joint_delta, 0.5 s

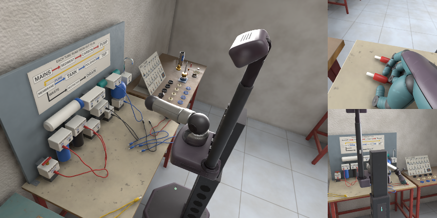R joints 23 102 -56 49 23 64 156, 341 -504 -4, -8 -49 -87, -99 16 0, 12, tips 18 28 106, 18 66 107, 6 43 74, -10 40 66, -21 39 60. Torso joints 778. Base. Camera 40 881 1161, 19 -76 -62, -93 -35 14

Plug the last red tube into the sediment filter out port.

R499501500502499495497491t499505501i500492501m500500500r500500500l501500499 B500500500
